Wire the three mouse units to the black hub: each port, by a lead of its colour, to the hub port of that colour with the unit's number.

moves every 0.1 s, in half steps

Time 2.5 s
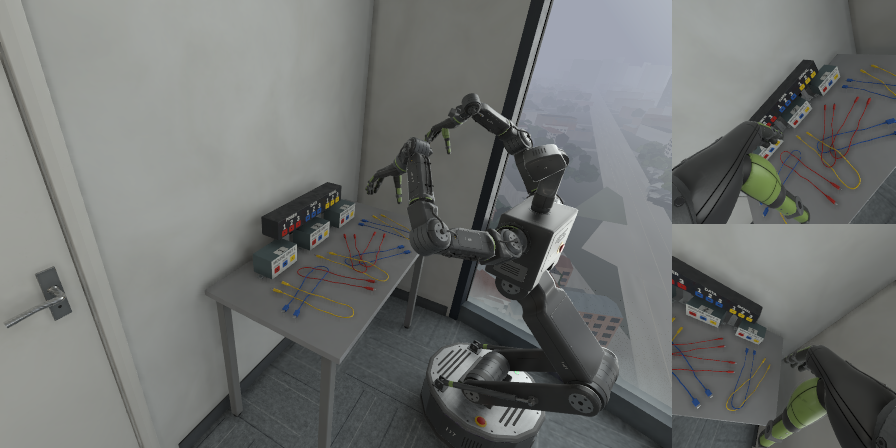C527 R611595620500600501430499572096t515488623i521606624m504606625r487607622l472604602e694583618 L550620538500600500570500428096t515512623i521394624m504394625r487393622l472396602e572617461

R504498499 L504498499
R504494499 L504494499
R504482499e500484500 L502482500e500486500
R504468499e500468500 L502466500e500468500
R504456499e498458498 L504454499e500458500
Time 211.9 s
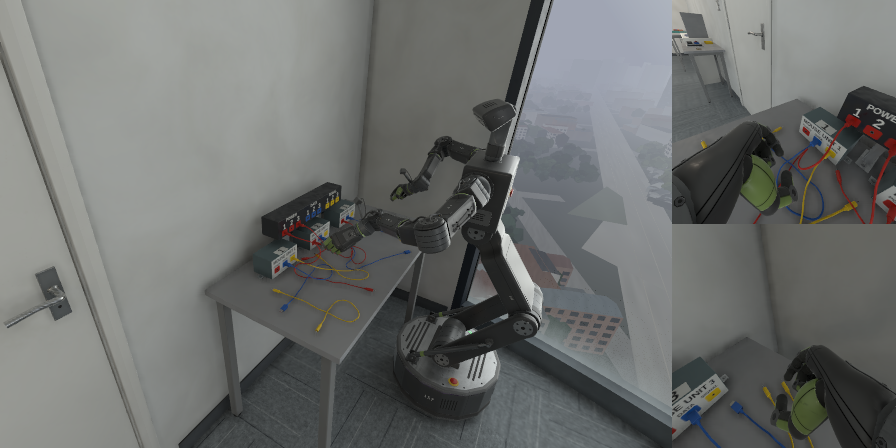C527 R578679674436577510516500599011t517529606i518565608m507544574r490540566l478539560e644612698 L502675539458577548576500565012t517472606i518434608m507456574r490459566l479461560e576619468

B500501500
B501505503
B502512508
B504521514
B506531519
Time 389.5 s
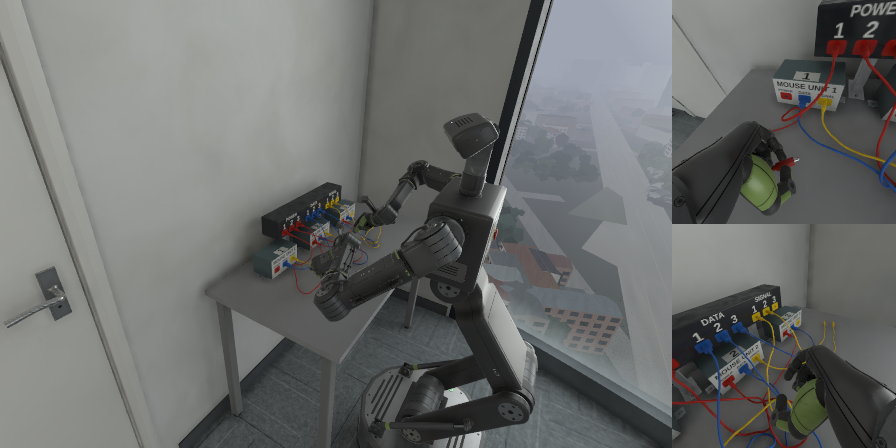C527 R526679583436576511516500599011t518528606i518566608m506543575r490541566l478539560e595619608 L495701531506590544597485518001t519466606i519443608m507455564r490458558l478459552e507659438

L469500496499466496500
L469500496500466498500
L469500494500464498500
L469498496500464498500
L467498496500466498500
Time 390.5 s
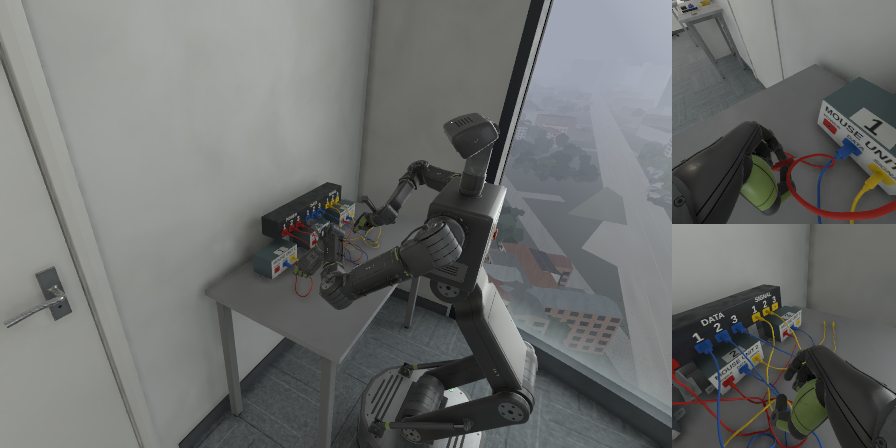C527 R526679583436576511516500599011t518528606i518566608m506543575r490541566l478539560e595619608 L475702529481589541564479574001t519466606i519443608m507455564r490458558l478459552e510661453

L458508504502466498500
L453516511502472498500
L452524517500478500500t499497499
L456526518500488500500t499496499i500505498
L466524517t500495498r500499499
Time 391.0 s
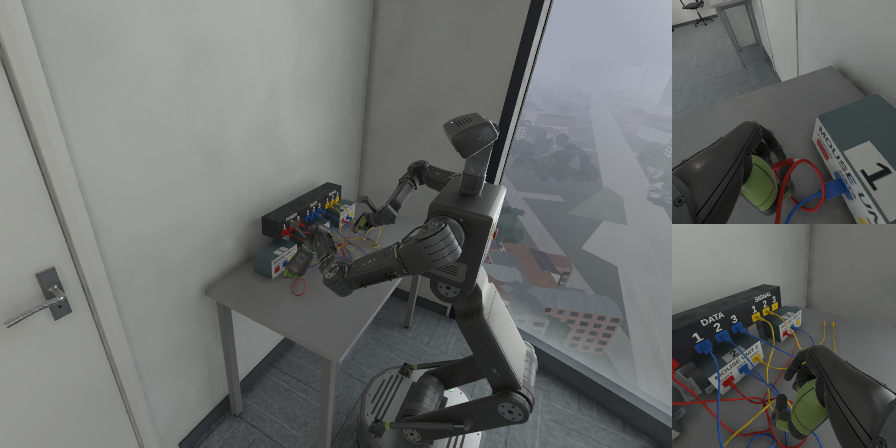C527 R526679583436576511516500599011t518528606i518566608m506543575r490541566l478539560e595619608 L463708533475589537548478585001t518466606i519444608m507455564r490458558l478459552e512659464

L477518511t500494497i501506497m500500499
L487510506t501493497i502507496l500499499
L494504503t500496499i501505498r500499499
Lr500500499
hold
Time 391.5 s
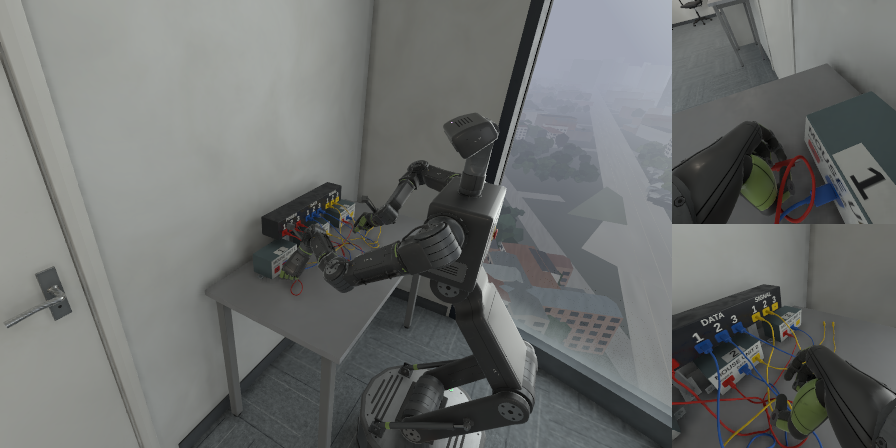C527 R526679583436576511516500599011t518528606i518566608m506543575r490541566l478539560e595619608 L460711534475589537548478585001t517466607i519444608m507455563r490457556l478458551e513658468

Lm500500501r500500501l501501501
Lt501495498r500500501
hold
hold
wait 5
L496496501500498500500
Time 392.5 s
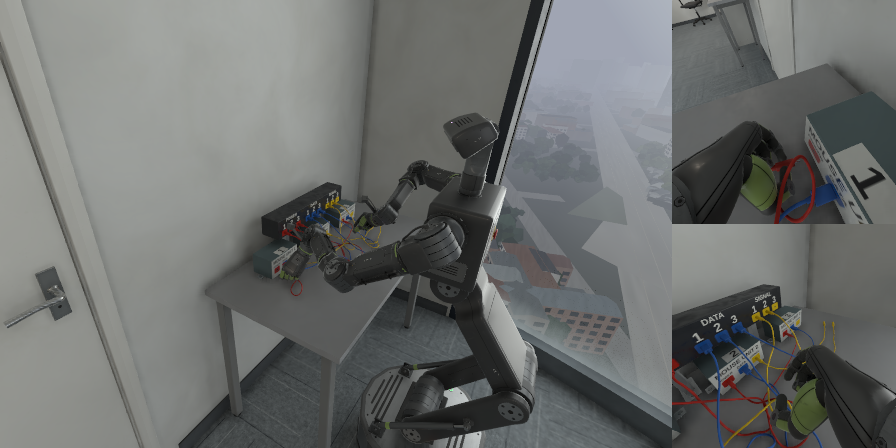C527 R526679583436576511516500599011t518528606i518566608m506543575r490541566l478539560e595619608 L460711534475589537548478585001t517466607i519444608m507455564r490457557l479459552e513658468

L492496503500494500500
L485496506500490500500
L481496509500488500500
L481496509500490502500
L487496506
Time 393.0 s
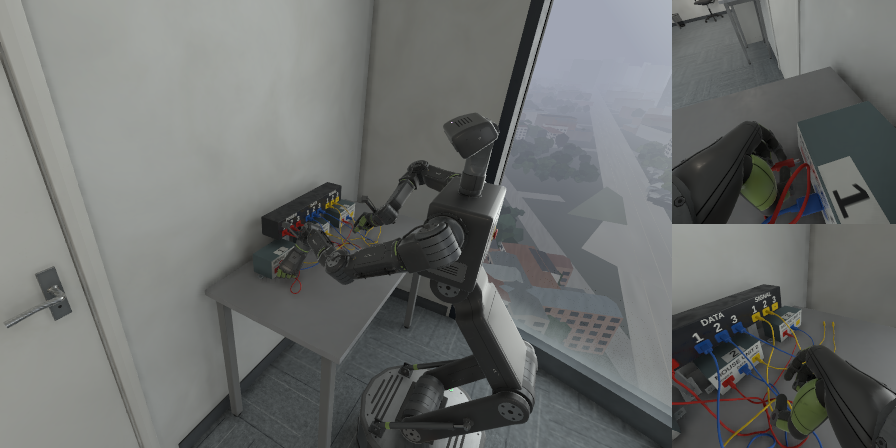C527 R526679583436576511516500599011t518528606i518566608m506543575r490541566l478539560e595619608 L455710536472589535541478589001t517466607i519444608m507455564r490457557l479459552e514654475

L489496506500498500500
L492496503
L496496501
L496496501
Lt501494497i501506497m500500499r500500499
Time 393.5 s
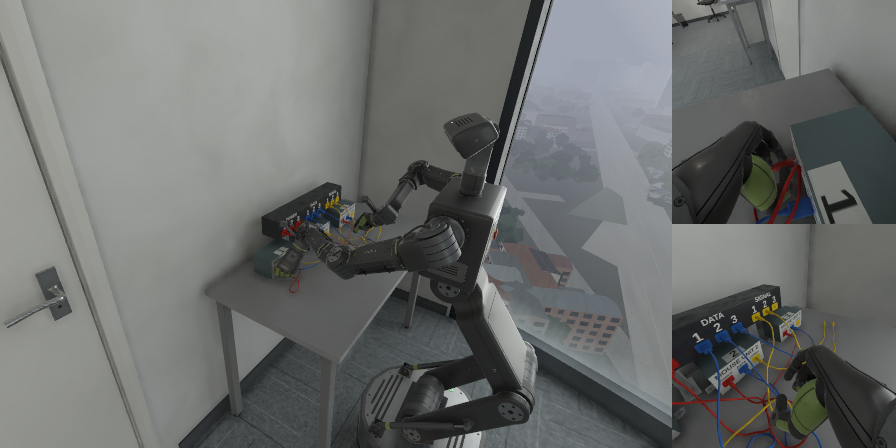C527 R526679583436576511516500599011t518528606i518566608m506543575r490541566l478539560e595619608 L453710537471589534540478589001t517466606i519444608m507455564r490457557l479459552e514652478

Lt501493497l500499499
Lt501492496i501508496
Lt502491496
Lt502488494i502511493
Lt503481489i504518488m500500501r500500501l500501501
Lt504475483i505523482
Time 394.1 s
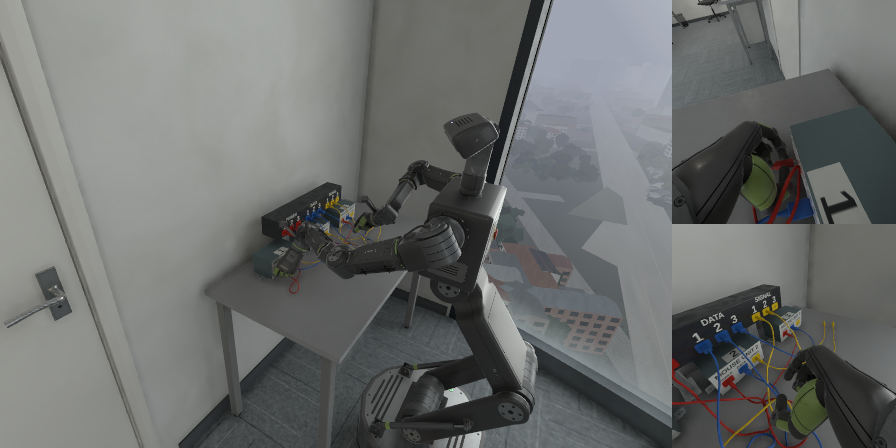C527 R526679583436576511516500599011t518528606i518566608m506543575r490541566l478539560e595619608 L453710537471589535540478589000t516465606i521444609m507455564r490458557l478458552e514652478

L498496502502498500500m499500500r500499500l501500500
L496496501t505476484i504522482m500500499r500499499l500499499
L490496501500498500500t504480488i504519486m500500498r500499498e498480514
L486494504t505478486i505521484e497474521
L484494504t506476484i506523482e499476520
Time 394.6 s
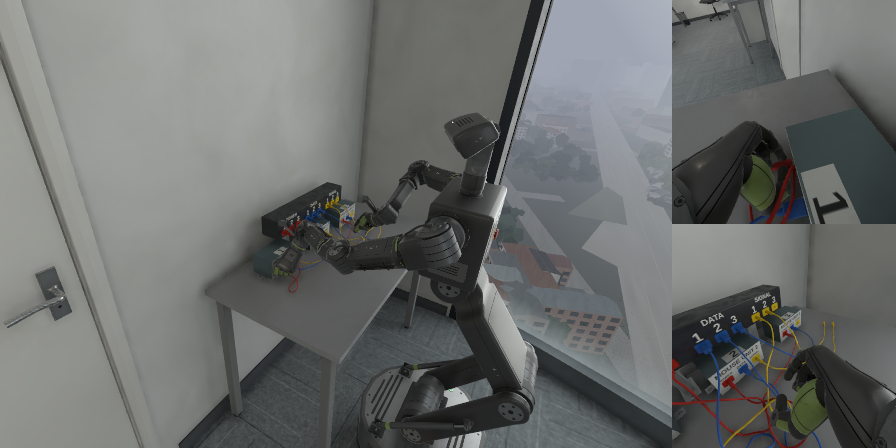C527 R526679583436576511516500599011t518528606i518566608m506543575r490541566l478539560e595619608 L452710538471589534539478590000t515464606i518444609m507455562r490457556l478458551e514649480

L486494504t506475482i506524480e500482516
L490494501
L490492501
hold
hold
L496496499t506477485i505522483m500500501r500501501l501501501
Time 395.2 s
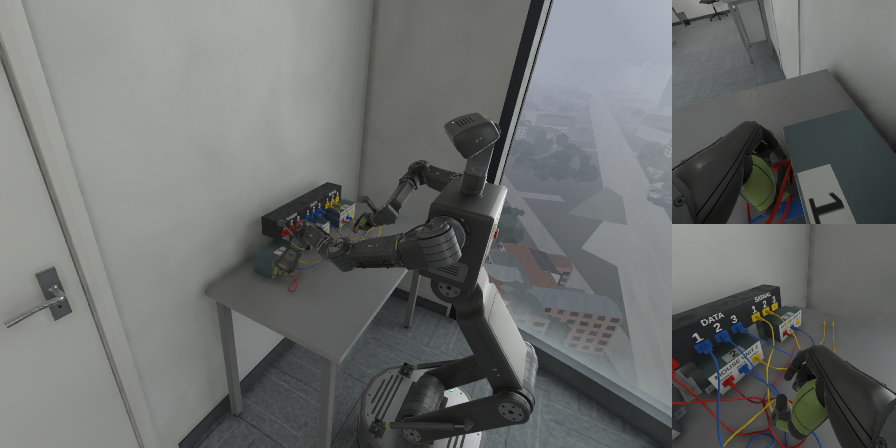C527 R526679583436576511516500599011t518528606i518566608m506543575r490541566l478539560e595619608 L452710539471590534538478590000t515464606i518444609m507455562r490457556l478458551e514648481

L500498498t505488494i503511491m500501505r500502503l500500502
L500500498t503501500i500497498m500500508r500501505l501503505
Lt503507500i499492499m500501510r500502506l500502504
L503498494500502500500t502508501i499491500l500501503
L511498490500506500500t502508501i499492500m500501504r500500502l500500502e487508478
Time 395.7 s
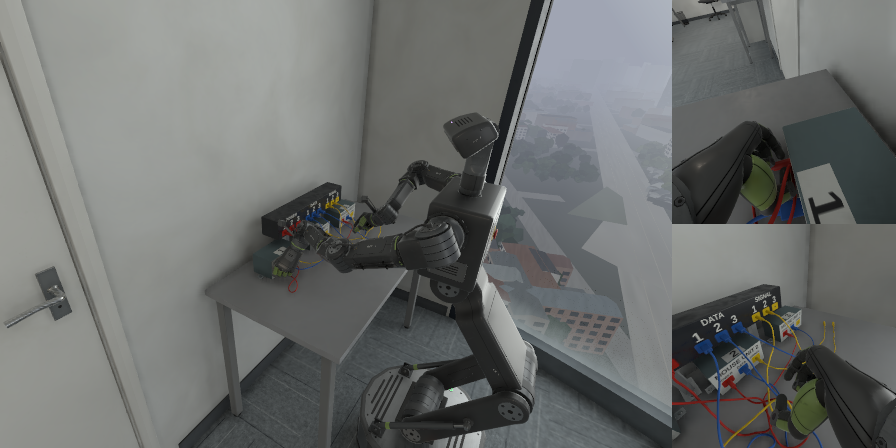C527 R526679583436576511516500599011t518528606i518566608m506543575r490541566l478539560e595619608 L452710539471589535539478589007t517469606i518437608m507457572r490459562l478460556e513649480

L520500485500510500500i500498500m500500502r500500502e485514464
L524502483500512500500t500501500r500500502l501500502e486518459
L522500483500510500500t499498500
L516500488500508498500r500500502l500500502
hold
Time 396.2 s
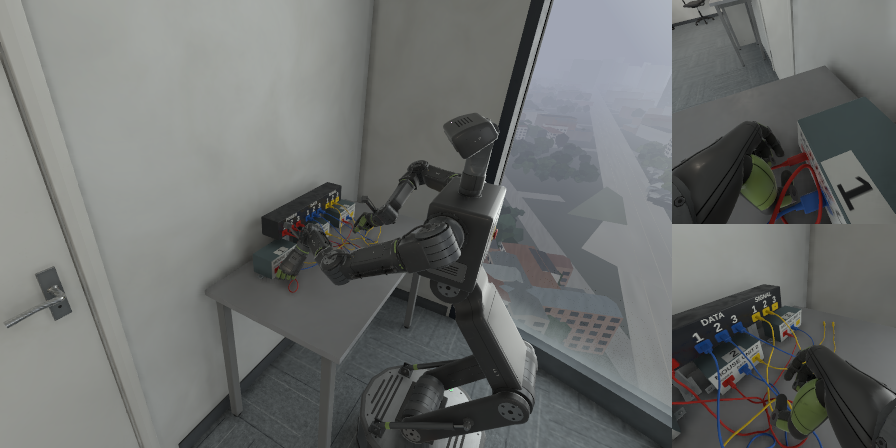C527 R526679583436576511516500599011t518528606i518566608m506543575r490541566l478539560e595619608 L457711536474589537547478585010t517471607i518435608m507457574r490459565l479460558e510653470

L502498498500502500500
Ll501501501
hold
L502498498
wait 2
R500482498 L505496493t500501500i499499500
R500468498 L512492488
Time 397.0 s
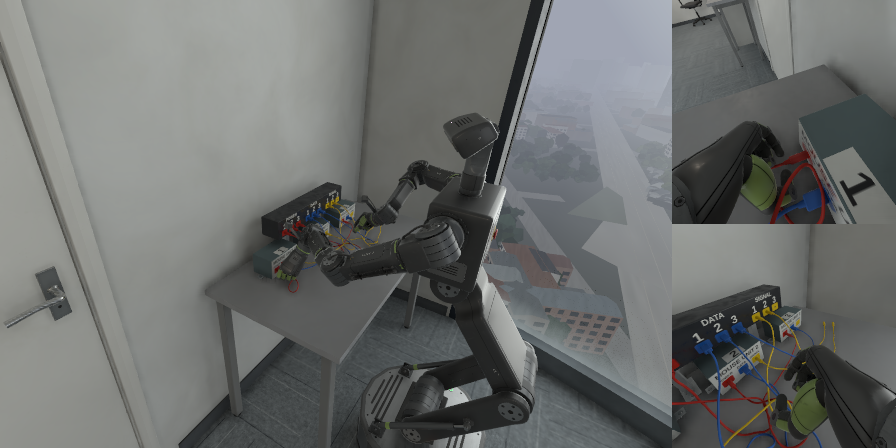C527 R526677583436576511516500599011t518528606i518566608m506543575r490541566l478539560e595619608 L458711535475589537548478585010t517471607i518435608m507457574r490459566l479461560e510653469

R502474498 L521488477i500499500
L530486470
L536484465
L539480462
R500498498 L541474460
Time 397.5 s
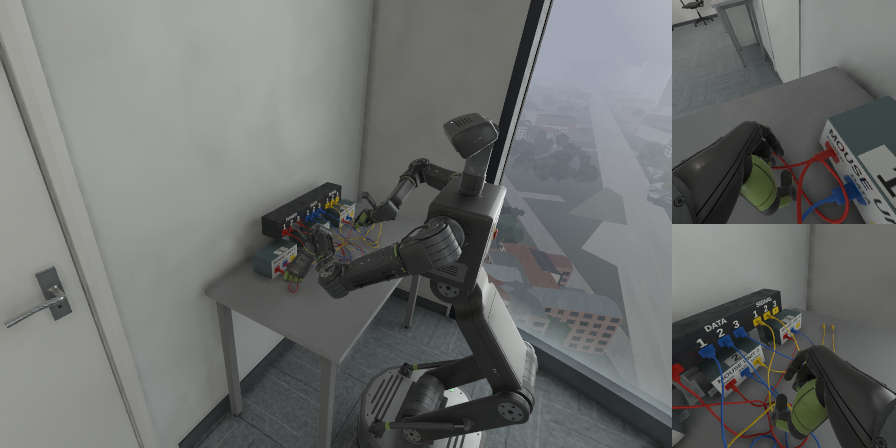C527 R526674583436576511516500599011t518528606i518566608m506543575r490541566l478539560e596617609 L466707528475589537548478585011t517471607i518434608m507457574r490459566l479461560e509657458

L537462459498500500500
L529440460494500503500e483486468
L521416461492500503500e477474477
R502498498 L515404464493500505500e459442481
L513408460491502505500e438394476
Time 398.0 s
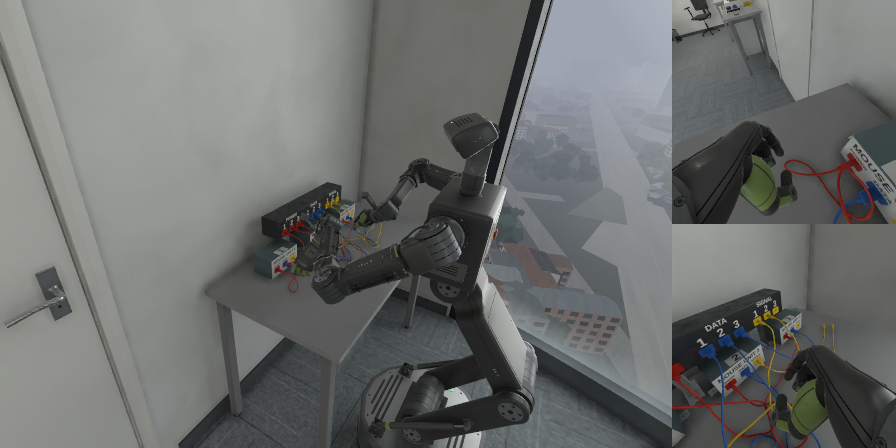C527 R526675583436576511516500599011t518528606i518566608m506543575r490541566l478539560e595617608 L474689518472590534549483586011t517471607i518434608m507457574r490459566l479461560e503652449

L508420442491504507500e442384458
L503438423493504509500e459404435
L495466408497508508500e480444412
L488488399501510510500e497474391
L486500397501512510500e510484382
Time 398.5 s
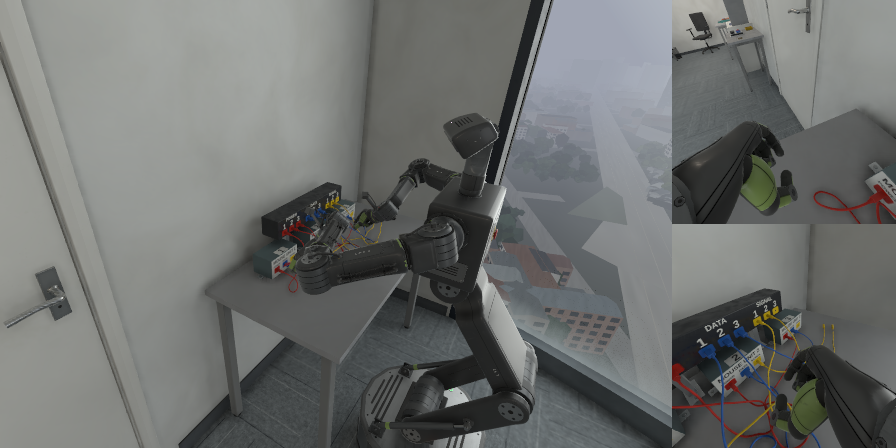C527 R526675583436576511516500599011t518528606i518566608m506543575r490541566l478539560e596617609 L474676497466588532555491583011t517471607i518434608m507457574r490459566l479461560e495631429

L486504397504514512500e523484378
L488504397504514512500e535482376
L488504399504512512500e544474379
L486504399504512512500
L486502399504512512500
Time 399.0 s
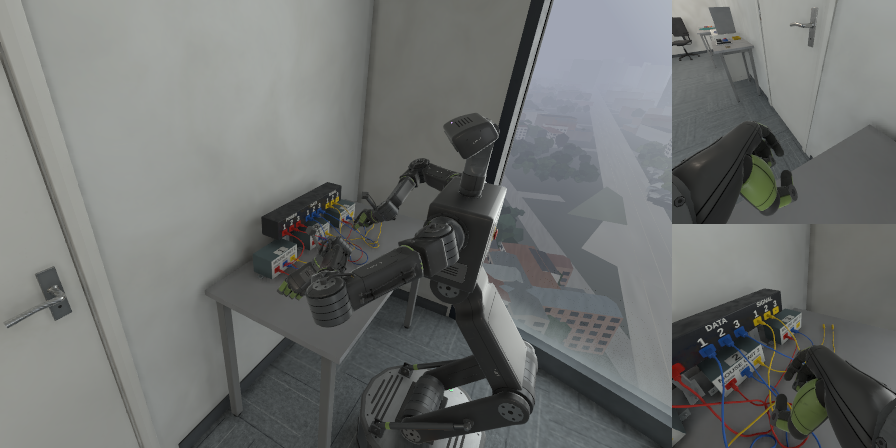C527 R526674582436576511516500599011t518528606i518566608m506543575r490541566l478539560e596617608 L471678469461583539566496575011t517471607i518434608m507457574r490459566l479461560e507625395

L488502399504512512500
L488504399505514509500
L489504405505512509500
L490502417505510509500
L492500441503508508500
